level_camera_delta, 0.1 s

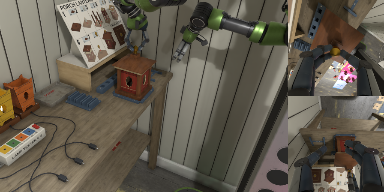R 186 452 1047, -33 94 10, -30 0 -95, 46, tips 0 -32 146, 12 31 146, -12 31 147. L -10 427 1051, 0 100 0, 100 0 -2, 17, tips 0 17 144, 12 -17 145, -12 -16 145. Base. Camera 668, 3 55 84, 100 -6 0

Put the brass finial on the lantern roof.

R500500500500500500499t500500500i500500500m500500500 L500501500500500500501t500501500i500499500m500499500 B500500500
